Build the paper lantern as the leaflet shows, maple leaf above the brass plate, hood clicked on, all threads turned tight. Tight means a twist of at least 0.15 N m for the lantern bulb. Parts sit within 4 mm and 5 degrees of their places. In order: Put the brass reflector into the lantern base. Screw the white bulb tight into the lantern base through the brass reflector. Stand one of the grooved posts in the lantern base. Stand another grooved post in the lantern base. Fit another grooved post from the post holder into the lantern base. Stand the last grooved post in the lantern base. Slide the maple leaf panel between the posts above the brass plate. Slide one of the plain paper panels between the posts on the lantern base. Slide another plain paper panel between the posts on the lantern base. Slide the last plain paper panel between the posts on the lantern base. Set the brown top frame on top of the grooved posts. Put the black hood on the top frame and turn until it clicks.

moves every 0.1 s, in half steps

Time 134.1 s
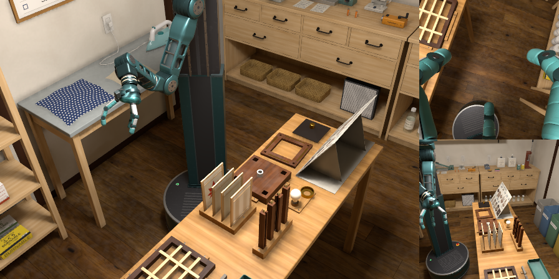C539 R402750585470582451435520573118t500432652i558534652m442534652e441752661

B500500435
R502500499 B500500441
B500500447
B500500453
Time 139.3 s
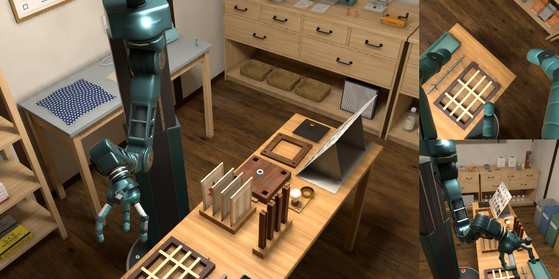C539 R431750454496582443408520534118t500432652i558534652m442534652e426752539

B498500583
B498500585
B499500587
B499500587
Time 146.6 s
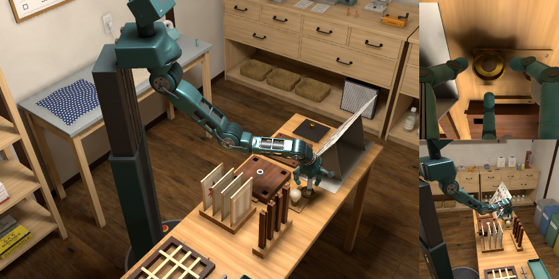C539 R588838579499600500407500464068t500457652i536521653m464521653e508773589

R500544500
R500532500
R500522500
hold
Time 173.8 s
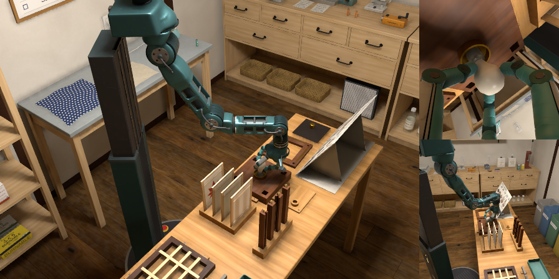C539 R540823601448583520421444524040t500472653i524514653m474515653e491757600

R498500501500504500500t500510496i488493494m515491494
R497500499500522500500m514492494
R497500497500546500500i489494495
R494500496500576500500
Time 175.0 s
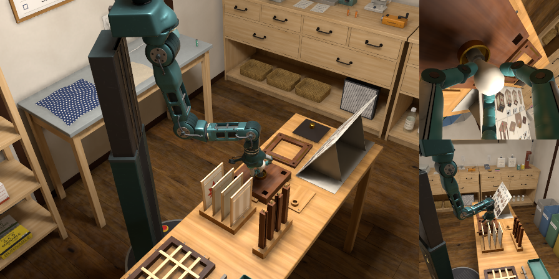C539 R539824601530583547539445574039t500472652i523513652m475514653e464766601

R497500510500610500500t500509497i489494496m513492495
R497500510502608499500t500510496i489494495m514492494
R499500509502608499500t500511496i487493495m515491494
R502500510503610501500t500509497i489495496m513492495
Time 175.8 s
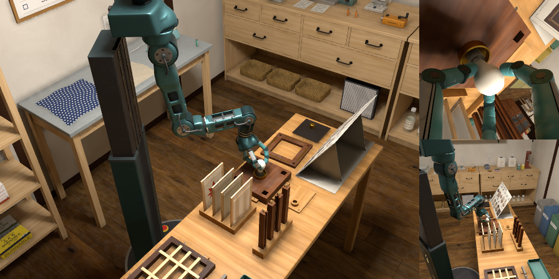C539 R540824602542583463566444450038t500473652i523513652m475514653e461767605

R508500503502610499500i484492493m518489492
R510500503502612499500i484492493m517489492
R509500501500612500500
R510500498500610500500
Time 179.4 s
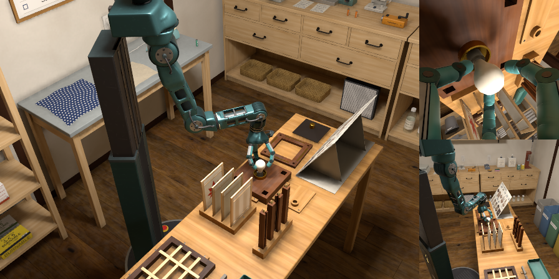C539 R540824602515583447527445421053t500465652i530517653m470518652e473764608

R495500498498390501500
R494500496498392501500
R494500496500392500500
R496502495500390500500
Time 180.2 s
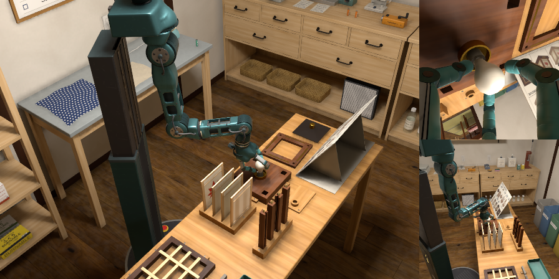C539 R539824602553583518577444531053t500465652i530517653m470518652e456767603

R502500495500390500500
R502500495498390501500
R505500496498388501500
R507500495500388500500
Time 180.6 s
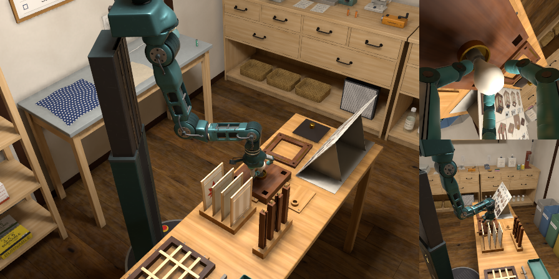C539 R540824601523583551529444578053t500465652i530517653m470518652e465766600

R507500497500390500500
R506500500499390498500
R506500500499390498500
R504498500497390499500
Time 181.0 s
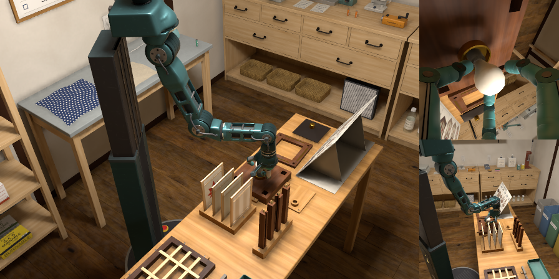C539 R540824601479583552463444574053t500465652i530517653m470518652e479762597

R506498504497390499500
R506500504500394500500
R505500502500414500500
R503500503499438498500
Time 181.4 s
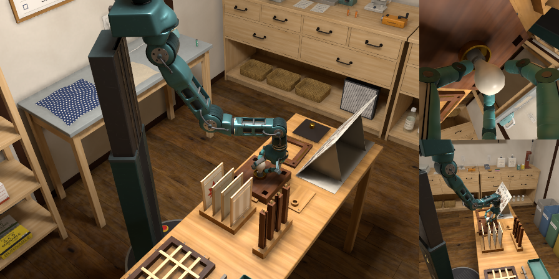C539 R540824601450583525424444533053t500465652i530517653m470518652e490757599

R501500502499468498500
R498500501500490500500
hold
hold
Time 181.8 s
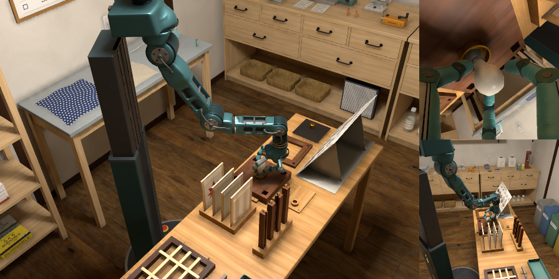C539 R540824601448583520421444526053t500465652i530517653m470518652e491757600

Rt500503500i497499500m502499500
Rt500505500i496497500m504498500
hold
Rt500505500i496497500m504498500
Rt500505500i496497500m504498500
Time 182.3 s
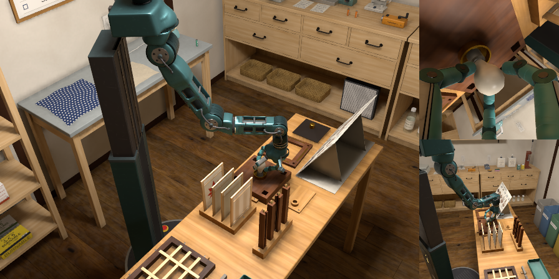C539 R540824601448583520421444526045t500470652i526515652m473516652e491757600

Rt500505500i496497500m504498500
Rt500501500i499500500m501500500
Rt500505498i493496497m507496498
Rt500510496i487493494m513493495
Rt500514494i483490492m517490492
R499498498500504500500
R499498498500522500500
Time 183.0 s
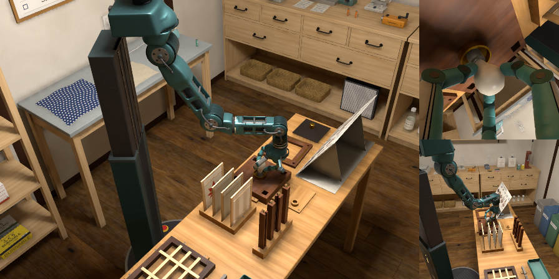C539 R540824601449583521421445527039t500473652i523513652m475514652e491757600

R497498497500546500500m516491493
R496498495502576499500
R493498494500598500500
R492500497500608500500
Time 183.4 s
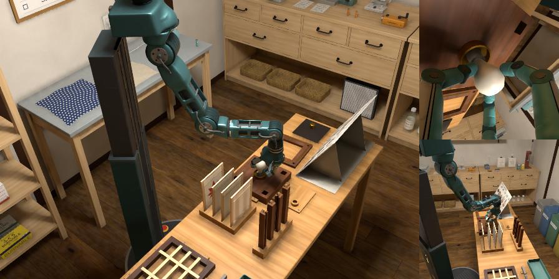C539 R540824601466583544445445562039t500473652i523513652m475514652e485760598

R491500499500610500500
R492498501501610502500
R492500501501608502500
R493500503501610502500
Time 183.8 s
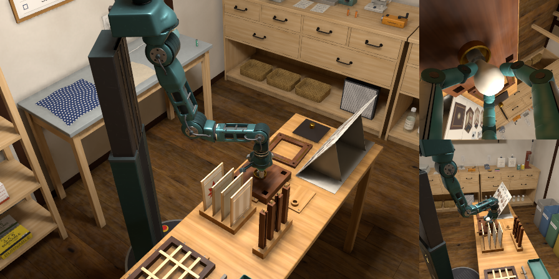C539 R540824601503583555499445583039t500472652i523513652m475514652e471765599

R493498505500610500500
R494498507500610500500
R497500508502610499500
R498500507502610499500
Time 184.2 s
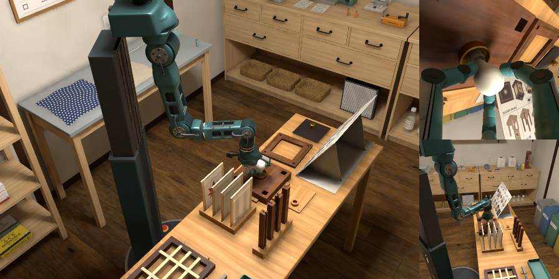C539 R539825602546583530566445551039t500473652i523513652m475514652e459767602

R499498509502608499500
R502498510503608501500
R504500509503610501500
R505500507500610500500
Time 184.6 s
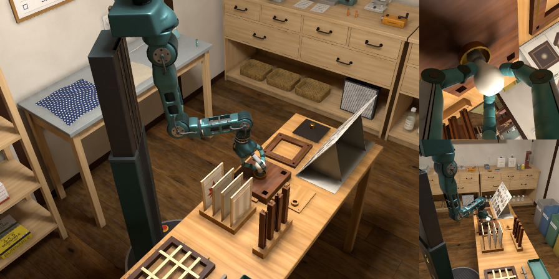C539 R540825602554583488582445487039t500473652i523513652m475515652e457767604

R507498506500610500500
R509498505502610499500
R508500503501610497500
R509500501501610497500
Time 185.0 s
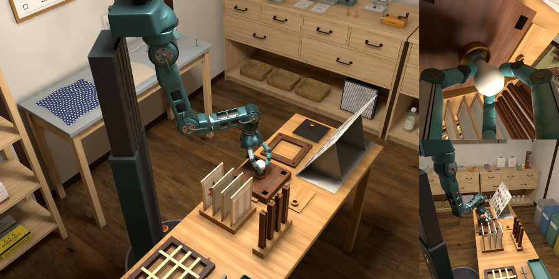C539 R540825602528583452547444432039t500473652i523513652m475515652e467765606

R509500501500610500500
R507498497500610500500
R509498494500610500500
R507500495499610498500
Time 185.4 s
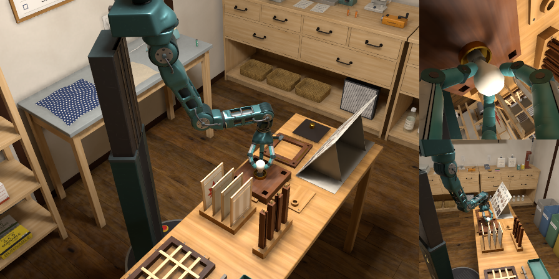C539 R540825602489583445491444417039t500473652i523513652m475514652e482761608

R506500493499610498500
R505498491499610498500i485491493m516489492
R503498492499606498500
R502500493499586498500
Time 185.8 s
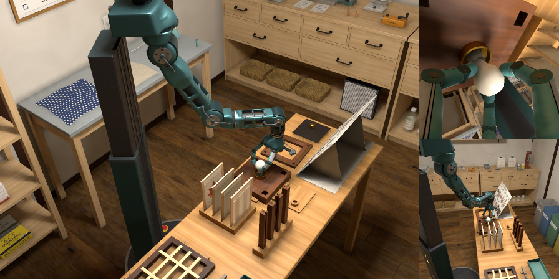C539 R540825602450583475429444457039t500473652i523513652m475515652e491757605

R500498496500562500500
R501498497500532500500m516489492
R499500498500510500500m516489492
R500498500m516489492
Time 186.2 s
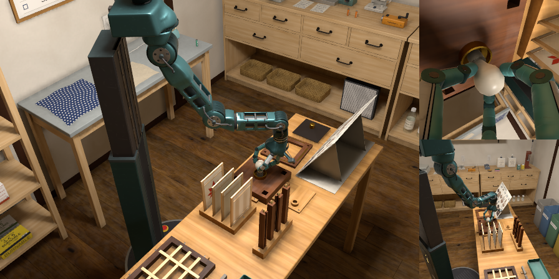C539 R540825601445583491419445480039t500473652i523513652m475515652e493756603

Rm516489492
Rt500509497i489494495m512492495
Rt500503499i496498499m504497499
Rt500499500i501500500m499500500
Rt500499500m499501500
R500500500t500498500i501501500m499501500
Rt500498500i502501500m498501500
Rt500495500i505503500m496502500
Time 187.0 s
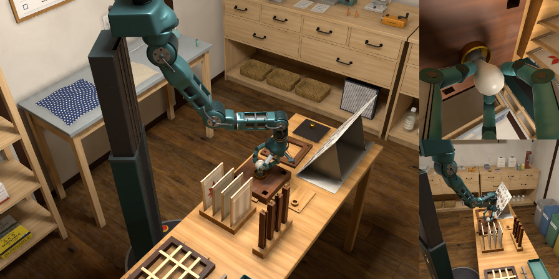C539 R541825601445583490419444479044t500470652i525514652m472516653e493756603

Rt500496500i505503500
Rm498501500
Rt500499500
R500500500500496500500
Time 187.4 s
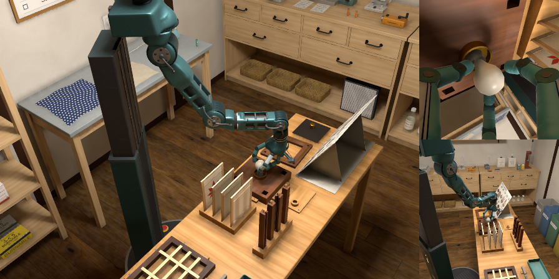C539 R540825601445583490419444479053t500466652i530517653m470518653e493756604

R499500503500478500500
R500500504500456500500
R498500505500428500500
R498500505500408500500
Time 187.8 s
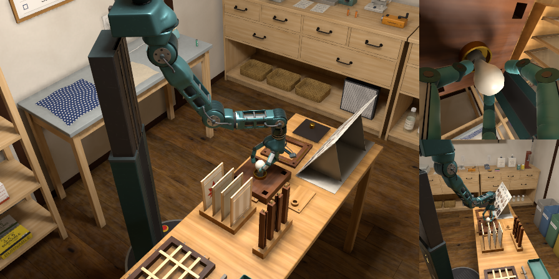C539 R541825601451583474430444455053t500466652i530517653m470518653e491757606

R496500506500398500500
R494500507500396500500
R493500505500396500500
R494500500500396500500
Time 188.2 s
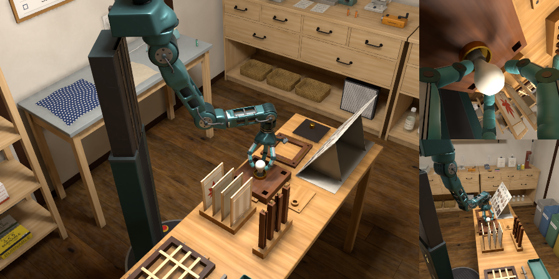C539 R540825602484583447480444419053t500466652i530517653m470518653e481761608

R494500500500396500500
R494500500500396500500
R493500498500396500500
R494502496498396501500
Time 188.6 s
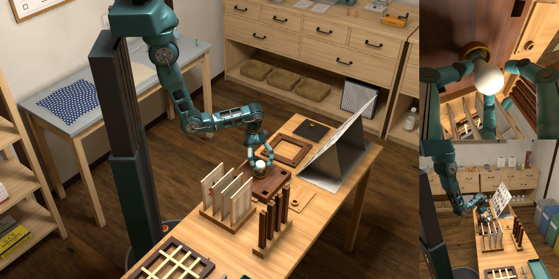C539 R540825602526583451542444428053t500466652i530517653m470518653e467765606

R494502496498396501500
R497500497500398500500
R497500497501416502500
R499500498498440501500
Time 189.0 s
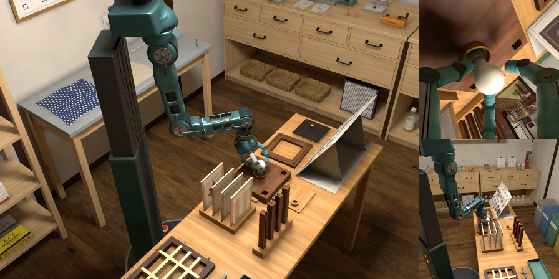C539 R540825602552583480579445474053t500466652i530517653m470518653e458767604

R500500500498468501500
hold
hold
hold
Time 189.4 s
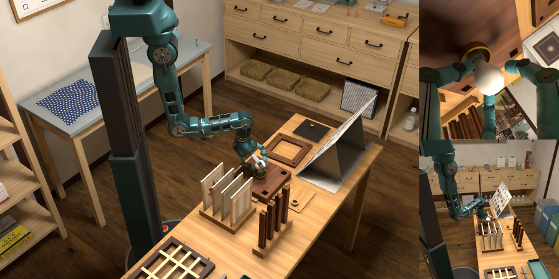C539 R540825602554583487582445486053t500466652i530517653m470518653e457767604

hold
Rt500502500i497499500m503498500
Rt500505500i496497500m505497500
hold
Rt500505500i496497500m505497500
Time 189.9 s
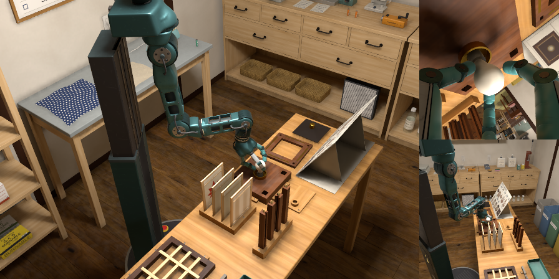C539 R540825602554583487582445486045t500470652i527515653m473515653e457767604

Rt500505500i496497500m505497500
Rt500500501i496497500m501500500
Rt500501500i499500500m502499499
Rt500506497i494496497m509495496
Rt500511496i489494495m514492494
Ri488493495m514492494
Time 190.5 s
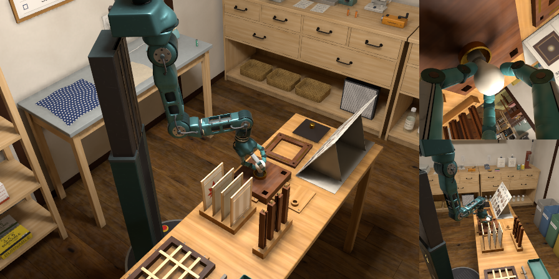C539 R540825602554583487582445486039t500472652i523513652m475514652e457767604

R500500500500502500500i488493495m514492494
R501500502500520500500i489494496m513492495
R501500504500544500500
R504500505500570500500
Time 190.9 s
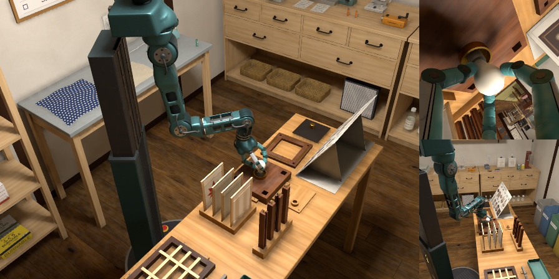C539 R540825602549583475577445468039t500472652i523513652m475514652e459767604

R506500504499588498500
R508500503499598498500i488493495m514492494
R508500503502602499500t500511496i487492494m516491493
R509500501502602499500t500513495i485492493m517490492
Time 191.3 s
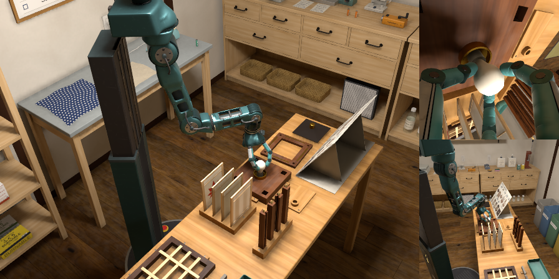C539 R540825602520583448536445425039t500472652i523513652m475514652e468765607

R508500499500600500500i484491493m518489492
R507500497500600500500m518489492
R507500497499600498500m518489492
R507500495499602498500
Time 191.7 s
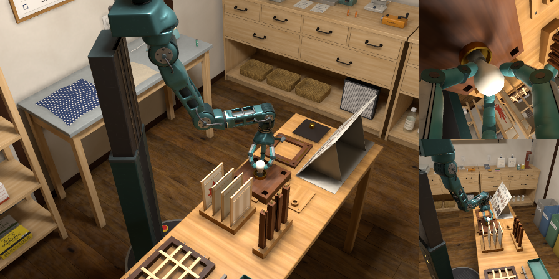C539 R540825602480583448476444421038t500473652i523513652m475514653e481761608

R506498493499602498500t500512496i486492494m516490493
R504498494499600498500t500513495i485492493m518489492
R503500492499598498500
R502500493500582500500i486492494m519488491
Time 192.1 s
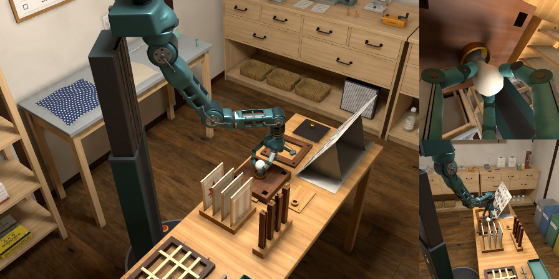C539 R541825601451583474429445456038t500473652i521512651m474515653e491757606

R501500497500560500500m519488491
R500500500498532501500
hold
R499500503499504498500i487494495m519487491
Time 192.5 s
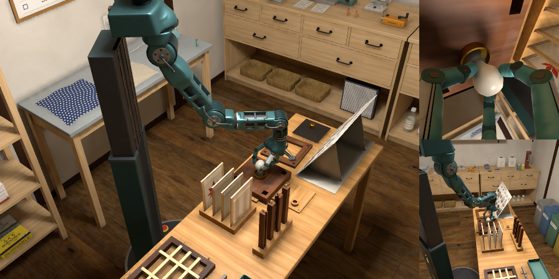C539 R541825601447583484422445470038t500472652i521512651m474515653e493756604

Ri487494495m519487491
Ri487494495m519487491
Rt500510497i490495497m514490494
Rt500503499i497498499m505497498
Rt500499500i501500500m499500500
Rt500499500m499501500
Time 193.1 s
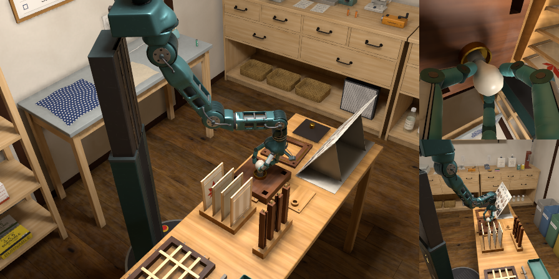C539 R541825601447584485422445471041t500471652i523513652m473516654e492757604

Rt500498500i501501500m498501500
Rt500498500i501501500m498501500
Rt500494500i505503500m495503500
Rt500495500i507504500m496502499
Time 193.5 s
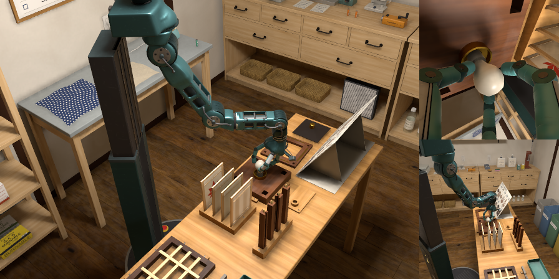C539 R540825601447583485422445472049t500467652i526515652m470518654e492757604

Rm498501499
hold
R500496500
R500474500i500500501
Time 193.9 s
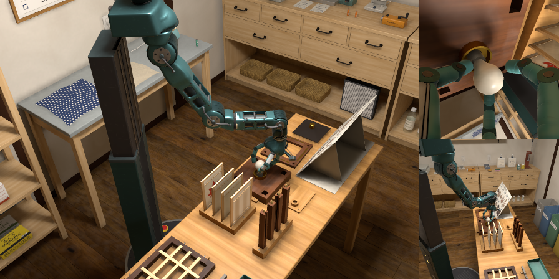C539 R540824601447583485422445472055t500465652i531518652m469518653e492757604

R499448498
R502432495502498499500
R503426486503494497500
R509424458507486491500
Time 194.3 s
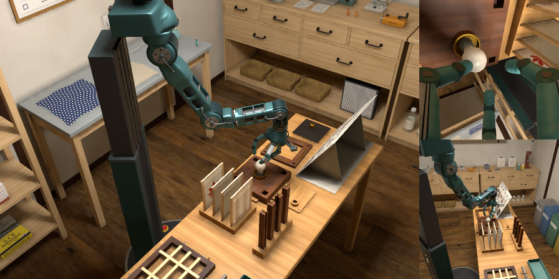C539 R541810599450585485421448468055t500464652i531518653m469518653e491757604

R515424430511480485500
R522428408514478482500
R525432395514478482500
R525438389514478482500
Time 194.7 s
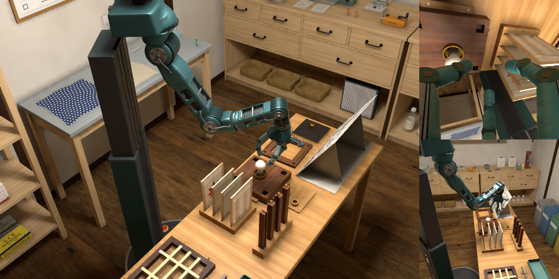C539 R546794579465593487421463450055t500464652i531518653m469518653e491756595

R526442387513478480500
R526448387513478478500
R526452387513478478500
R525458389513478478500
